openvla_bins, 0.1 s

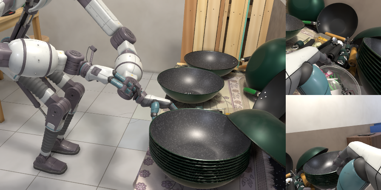R -63 -24 1246, 75 54 38, 41 7 -91, 50, tips 22 23 153, 30 94 155, 6 93 155. L 119 134 1364, 34 89 -31, -89 20 -40, 119, tips 22 14 151, 30 -130 153, 6 -121 155. Base. Camera 1347, 2 -89 -46

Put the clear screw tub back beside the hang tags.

128 128 128 128 128 128 108 128 128 128 128 128 128 128 128 128 128 130 129 128 128 128 224 128 128 128 128 128 128 128 128 128 128 128 128
